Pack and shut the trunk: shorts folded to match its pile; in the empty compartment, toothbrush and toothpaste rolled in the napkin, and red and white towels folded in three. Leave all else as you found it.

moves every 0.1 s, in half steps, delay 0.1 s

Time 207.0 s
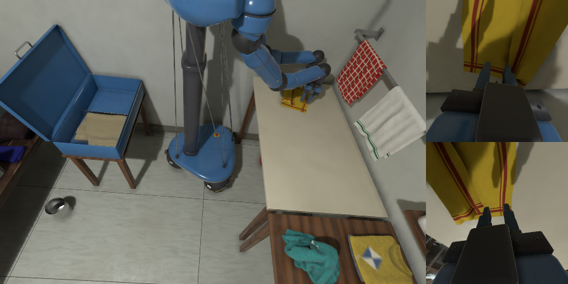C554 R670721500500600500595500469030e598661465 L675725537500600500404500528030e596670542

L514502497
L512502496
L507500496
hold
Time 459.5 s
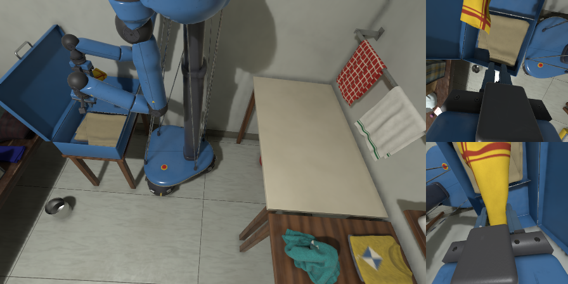C554 R347711495500600500401500516038e417676525 L365703444474591533596526504014e454680427

B501493484
B501493485
B501494486
B501495488
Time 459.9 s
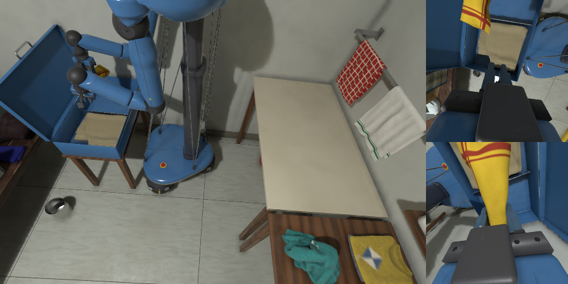C554 R347711504500600500402500520038e419676530 L363703452476591534597526500014e451680430

B501496490
B500496493
B500498495
hold
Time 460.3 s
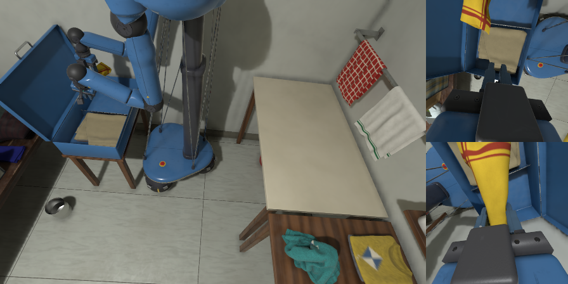C554 R347711509500600500403500523038e420676532 L362703456477591535597526497014e449680432

hold
hold
hold
hold
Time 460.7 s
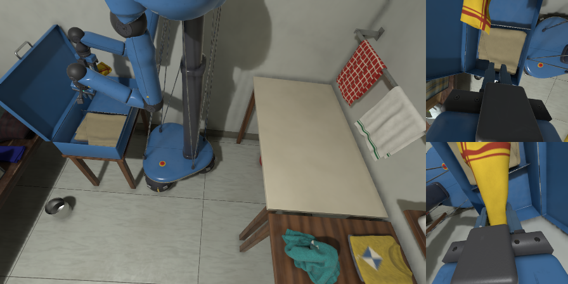C554 R347711509500600500403500523038e420676532 L362703456477591535597526497014e449680432

hold
R500506500e500508500 L500506500e500508500
R500518500e500520500 L500520500e500520500
R500532500e500534500 L500534500e500534500
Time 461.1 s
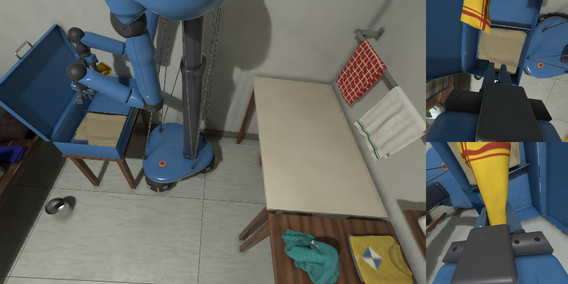C554 R347712509500600500403500523038e420677532 L362704456477591535596526497014e449680432

R500544500e500540500 L500544500e502540499
R500550500e503542501 L500550500e504540500
R500546500e503540501 L500546500e504538500
R502536499e500538500 L502538499e500538500
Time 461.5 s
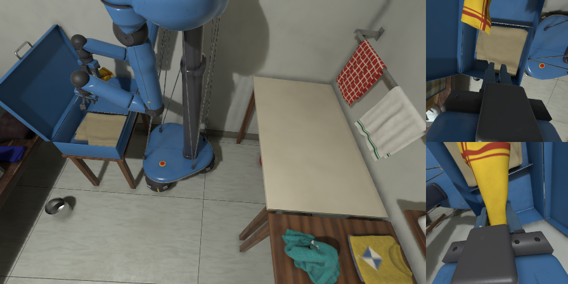C554 R347723509500600500403500523038e420687532 L362715456477591535597526497014e450691432

R502534499e500540500 L502536499e500540500
R500538500e500540500 L500540500e500540500
R500538500e500540500 L500540500e500540500
R500538500e500540500 L500538500e500540500
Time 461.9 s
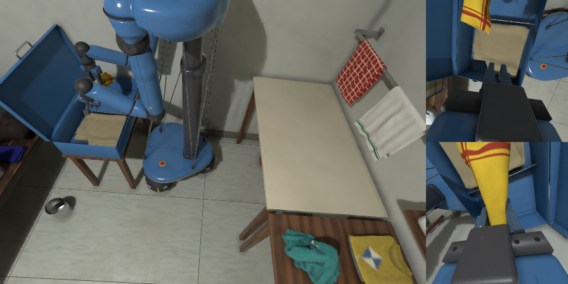C554 R347732509500600500403500523038e420696532 L362724456477591535597526497014e450700432

R500538500e500540500 L500536500e500540500
R500536500e500540500 L500536500e498540501
R500534500e500540500 L500536500e498540501
R500528500e497540499 L500530500e496540500
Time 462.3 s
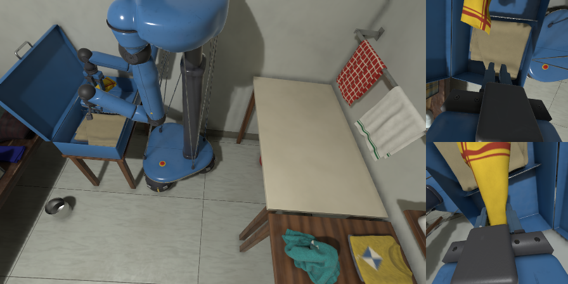C554 R347740509500600500403500523038e420705532 L362732456477591535596526497014e450709432

R500516500e497528499 L501516502e496530500
hold
L500500500
hold
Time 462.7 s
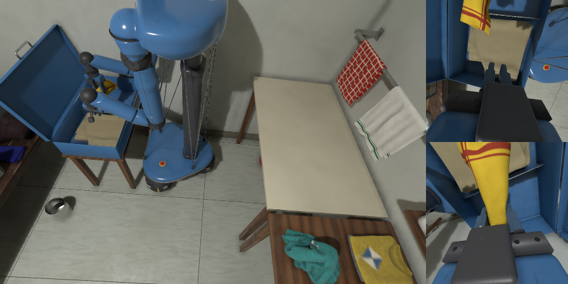C554 R347743509500600500403500523038e420709532 L362735457477591535596526497014e449712432

hold
hold
R508506516500498500500
R514512533500494500500
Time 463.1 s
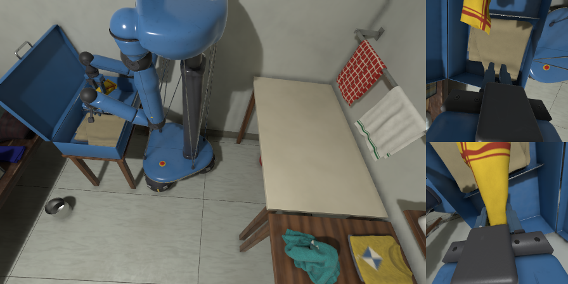C554 R348744510500600500403500523038e421709533 L362735456477591535597526497014e449712432

R515514539500494500500
R515512539500494500500
R514512538500494500500
R516514537500494500500
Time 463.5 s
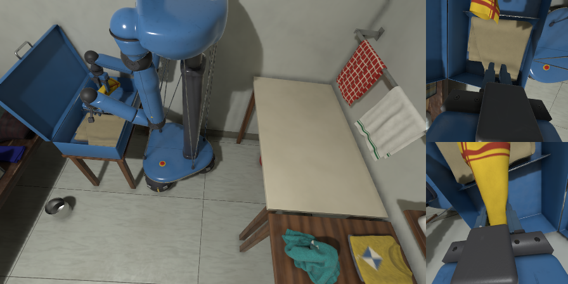C554 R351747518500600499402500518038e425710535 L362735456477591535596526497014e449712432

R516512537503494501500
R516512537503496501500
R514512538500496500500
R514514538500494500500
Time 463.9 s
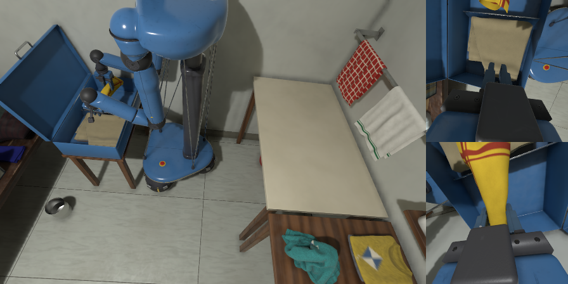C554 R355750527500600500401500514038e431712538 L362735456477591535596526497014e449712432

R513520531500494500500
R512528525500494500500
R513530522500494500500
R513528522500494500500
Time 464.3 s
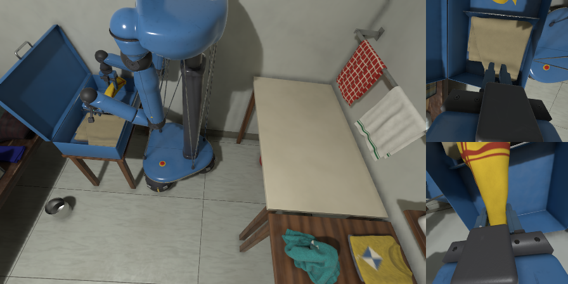C554 R357755533500600499400500510038e435712539 L362735456477591535597526497014e449712432

R512528525502494499500
R512530523503494501500
R512530523501496502500
R512530521500496500500
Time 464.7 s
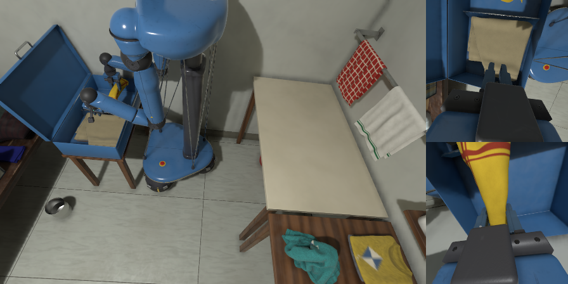C554 R360763539500600500400500505038e440712540 L362735456477591535597526497014e449712432

R509528513
R503528505
R501530502
R501530502
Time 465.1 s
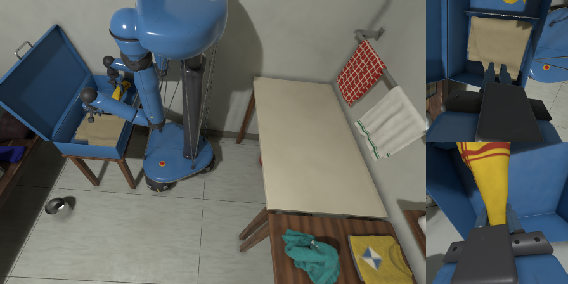C554 R361769541500600500400500504038e441712540 L362735456477591535596526497014e449712432

R503530501
R503528501
R503528501
R503530501
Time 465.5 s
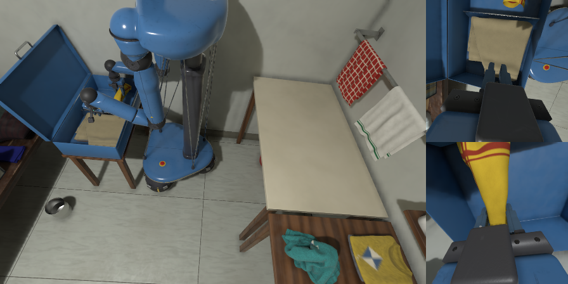C554 R362777541500600500400500504038e441713540 L362735456477591535596526497014e449712432

R501530502
R501526502
R500514500
R500504500
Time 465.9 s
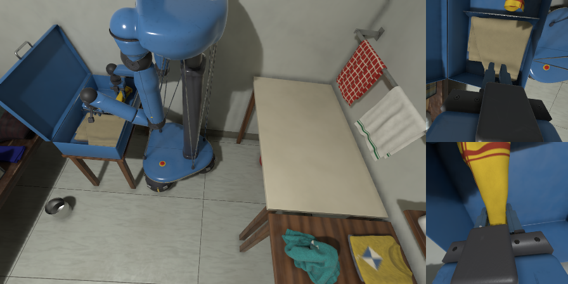C554 R362783541500600500400500504038e441712540 L362735456477591535597526497014e449712432

hold
hold
hold
hold
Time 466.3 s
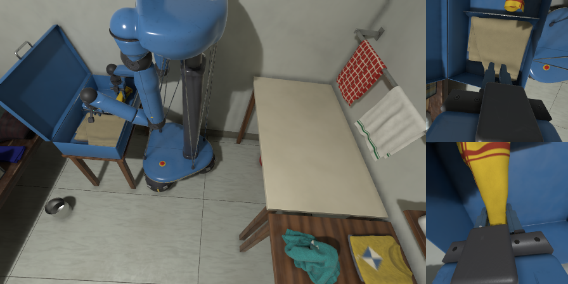C554 R362783541500600500400500504038e441712540 L362735456477591535596526497014e449712432

hold
hold
hold
R515500499
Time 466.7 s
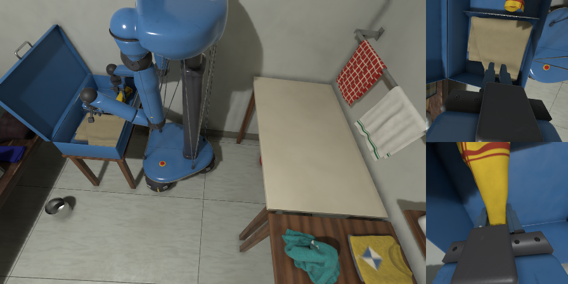C554 R362783541500600500400500504038e441712540 L362735456477591535596526497014e449712432

R529504499
R531506500
R531504500
R531504500
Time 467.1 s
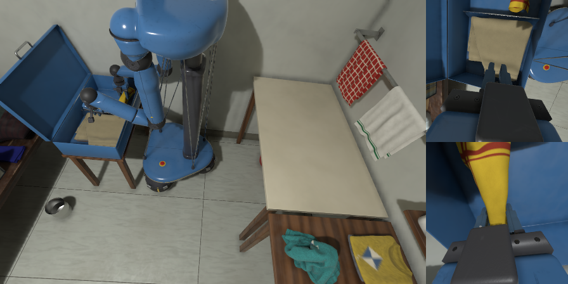C554 R367784541500600500400500504038e445713540 L362735456477591535596526497014e449712432

R530506498
R524506499
R520508499
R518508500
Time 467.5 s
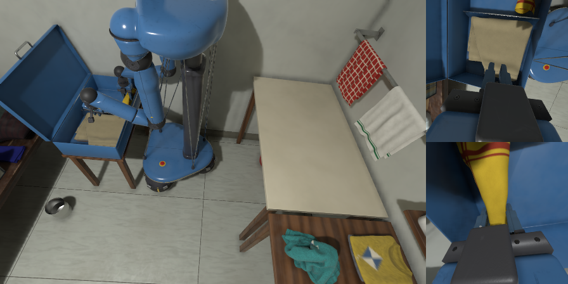C554 R374786541500600500400500504038e452712540 L362735456477591535596526497014e449712432

R515510499
R509510500
R503510501
R500510500500500500505
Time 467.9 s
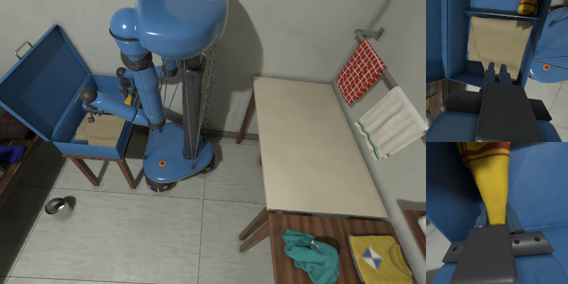C554 R376788541500600500400500504038e454712540 L362735456477591535596526497014e449712432

R499508498
R496506500
R489506501
R487506500
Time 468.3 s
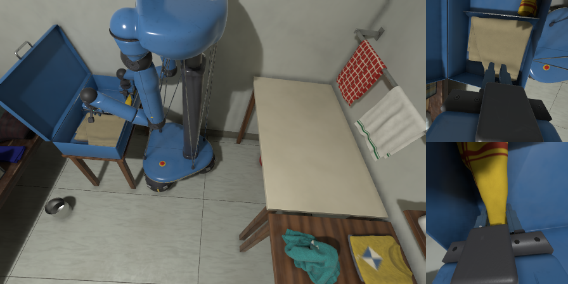C554 R375790541500600500400500504038e452712540 L362735456477591535596526497014e449712432

R489506501
R489506501
R488504499
R489504501
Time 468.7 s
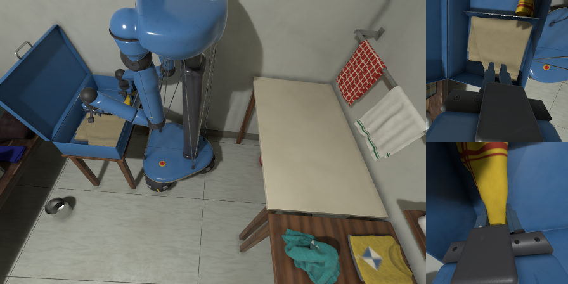C554 R372792541500600500400500504038e449712540 L362735456477591535596526497014e449712432

R489506501
R489506501
R491506500
R491506500
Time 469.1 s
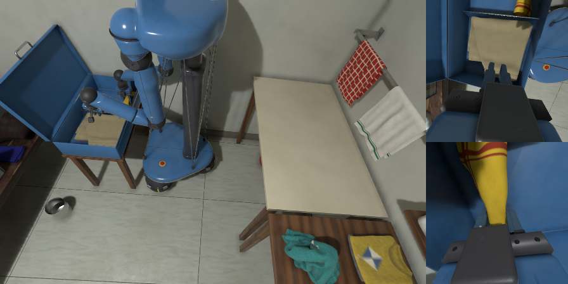C554 R370793541500600500400500504038e447713540 L362735456477591535596526497014e449712432

R491506500
R491508500
R494508501
R496508500
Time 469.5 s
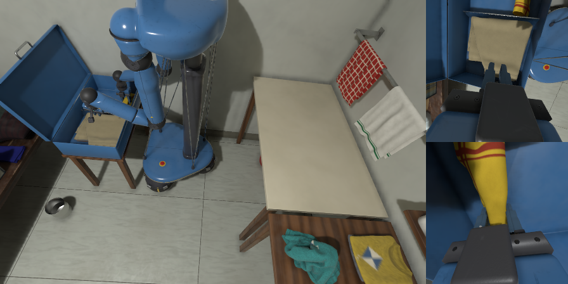C554 R368795541500600500400500504038e444713540 L362735456477591535596526497014e449712432

R497508499
R496506500500500500505
R496506500
hold
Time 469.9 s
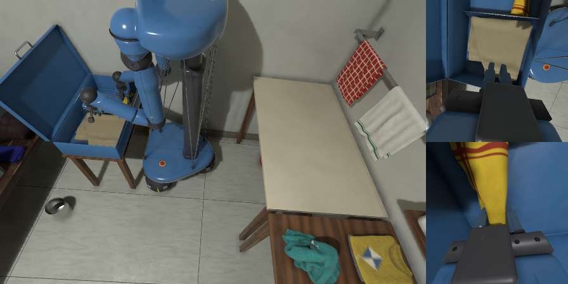C554 R367797541501600500400501504038e443713540 L362735456477591535596526497014e449712432

hold
hold
hold
hold
R500502500
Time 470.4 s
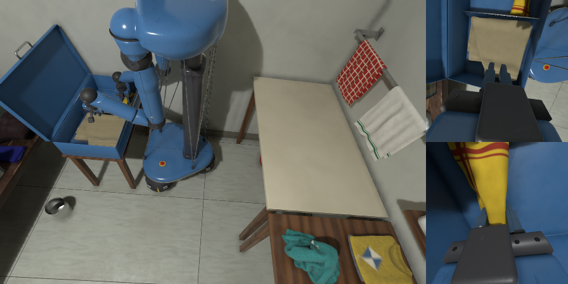C554 R367797541501600500400501504038e443713540 L362735456477591535596526497014e449712432

R500504500
R500504500
hold
hold
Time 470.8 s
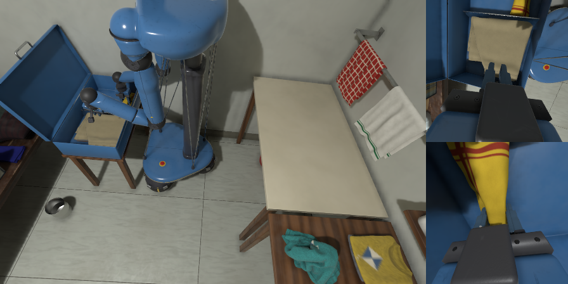C554 R367797541501600500400501504038e442713540 L362735456477591535596526497014e449712432

R500502500498500501520
hold
hold
hold
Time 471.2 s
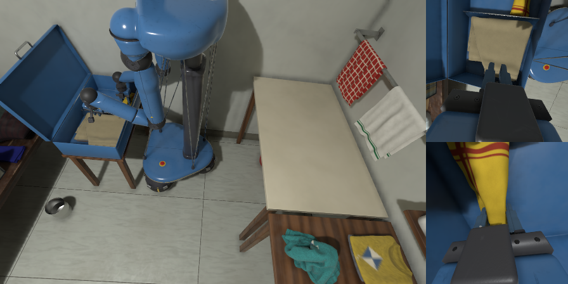C554 R367797541500600500400500504038e443713540 L362735456477591535596526497014e449712432

hold
hold
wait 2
R500498500
R500496500
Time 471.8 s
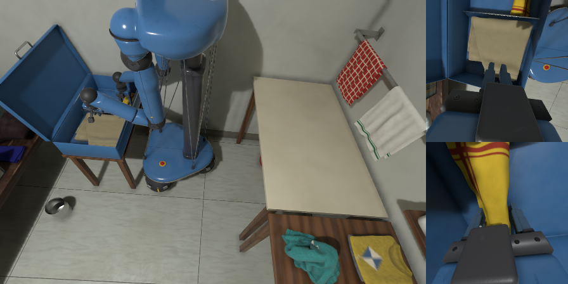C554 R367797541500600499400500504058e443713540 L362735456477591535596526497014e449712432

R500496500
R500494500
hold
hold
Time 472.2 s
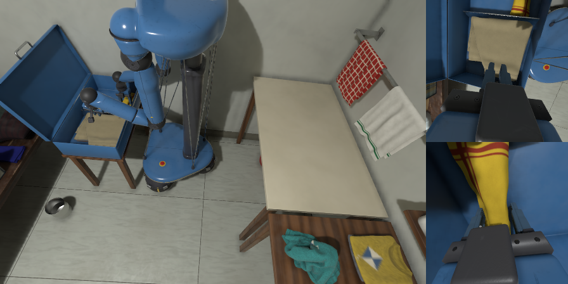C554 R367796541500600499400500504058e443713540 L362735456477591535596526497014e449712432

R501498502
hold
R500500500
R500494500
R500482500
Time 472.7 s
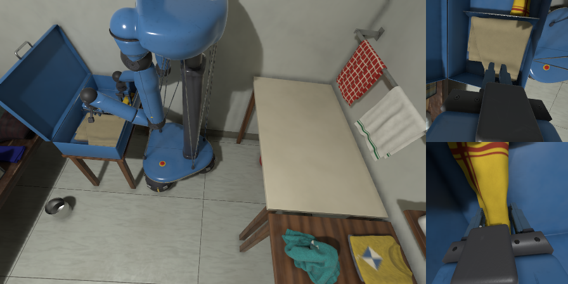C554 R367796541500600499400500504058e443713540 L362735456477591535596526497014e449712432

R502476499
R502476499
R500476500
R500474500
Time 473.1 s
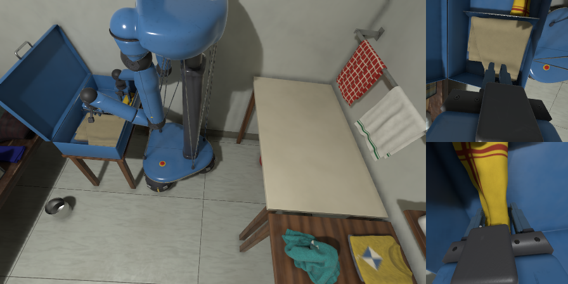C554 R367792541500600500400500504058e445713540 L362735456477591535596526497014e449712432

R498466501
R496456504
R495448507
R496444509
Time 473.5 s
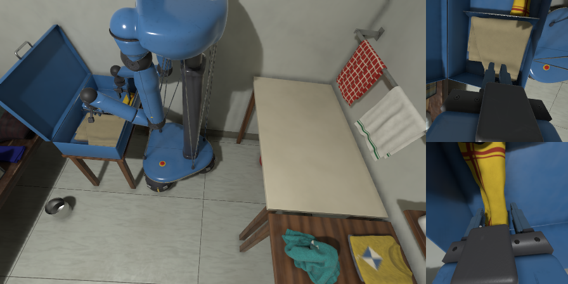C554 R367782542500600499400500504058e446713540 L362735456477591535596526497014e449712432

R496444509
R495446507
R495446507
R495444507
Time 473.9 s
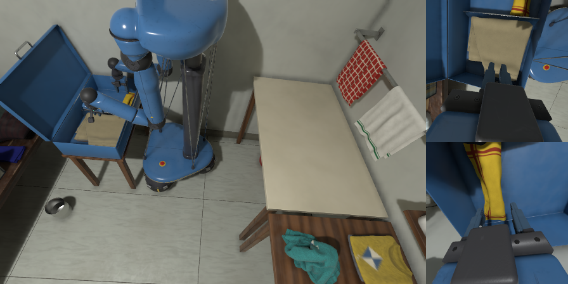C554 R366770544500600499400500504058e445713540 L362735456477591535596526497014e449712432

R496456504
R499480503
hold
hold
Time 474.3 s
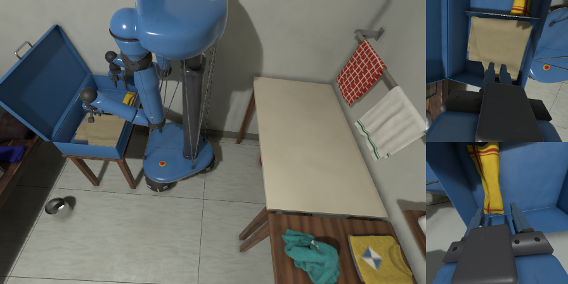C554 R365763545500600499400500504058e444713540 L362735456477591535596526497014e449712432

hold
R496484491500510504500 L497496495490496503540
R492468484498522510500 L496490491483494506540
R493464481499528512500 L495488489479494508540
